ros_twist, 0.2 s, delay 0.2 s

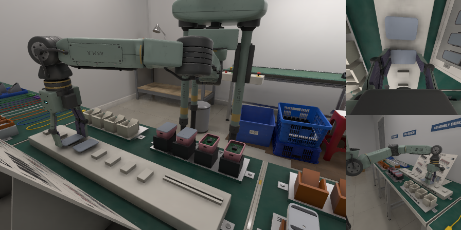R 693 -335 25, 0 0 -100, 98 -22 0, 63. Base. Camera 1068 118 309, -87 -29 -39, -32 95 1

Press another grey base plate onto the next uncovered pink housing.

twist: {linear: {x: -0.001, y: 0.003, z: 0.070}, angular: {x: 0.00, y: 0.00, z: 0.00}}
gripper: {position: 0.055}
cmd_vel: {linear: {x: 0.000, y: 0.000}, angular: {z: 0.00}}
